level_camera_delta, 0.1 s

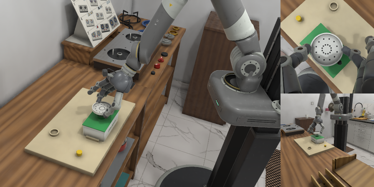R -69 749 947, -49 84 -25, -41 3 91, 75, tips 0 -52 176, 30 98 175, 0 47 178, -30 98 176. Camera 893, 7 57 82, 99 -12 0

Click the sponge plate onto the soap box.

R500506500500500500485t500533493i500500500m500453486r500500500
